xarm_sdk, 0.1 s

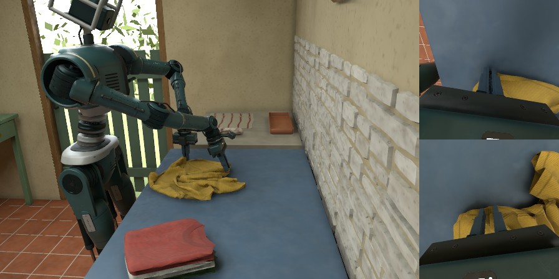R 522 121 832, 34 -2 -94, -5 -100 0, 17. L 312 257 821, -1 0 -100, 99 -13 -1, 4. Base. Camera 688 -1304 1449, -15 93 -32, 99 15 -4
right.set_servo_cartesian([522.1, 121.2, 831.8, 179.8, -19.9, -2.7])
right.set_gripper_position(135)
left.set_servo_cartesian([312.4, 256.8, 821.1, -179.7, 0.2, 82.6])
left.set_gripper_position(29)
base.move(0.0, 0.0, 0.0)

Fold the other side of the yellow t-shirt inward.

right.set_servo_cartesian([522.0, 121.2, 831.7, 179.8, -19.9, -2.8])
right.set_gripper_position(4)
left.set_servo_cartesian([312.3, 256.8, 821.0, -179.7, 0.2, 82.6])
left.set_gripper_position(47)
